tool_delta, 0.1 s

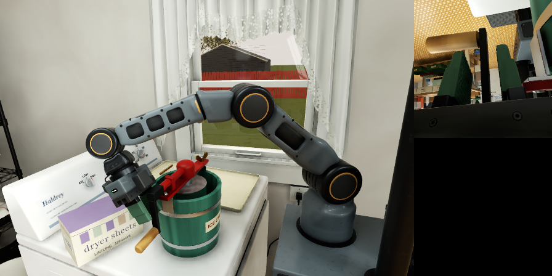R -150 341 507, 46 87 -20, 40 0 92, 30. Base. Camera 525, -1 31 95, 100 4 0

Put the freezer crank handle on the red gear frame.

R503500488 B500500500
